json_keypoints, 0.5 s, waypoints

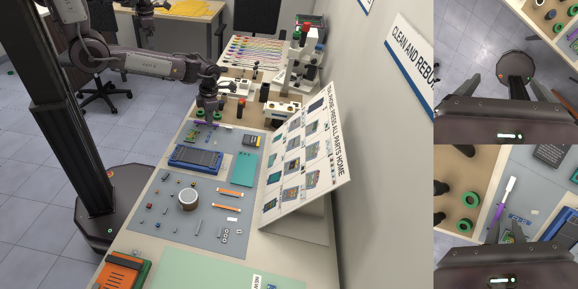R 424 -174 49, 0 0 -100, -6 -100 0, 26. L 268 149 236, 0 0 -100, 0 -100 0, 110. Base. Camera 200 -932 652, 24 70 -68, 95 -30 2
{"right": {"points": [424.2, -173.3, 169.4, 425.5, -150.4, 49.3, 423.0, -196.6, 49.4]}, "left": {"points": [268.5, 149.4, 356.0, 268.4, 84.4, 236.1, 268.3, 214.4, 236.0]}, "base": [0.0, 0.0, 0.000]}

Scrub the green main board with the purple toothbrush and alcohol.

{"right": {"points": [456.5, -166.2, 162.9, 469.0, -146.0, 43.0, 444.9, -185.5, 42.8]}, "left": {"points": [268.7, 149.2, 356.0, 268.6, 84.0, 236.1, 268.5, 214.0, 235.8]}, "base": [0.1, -0.5, 0.001]}
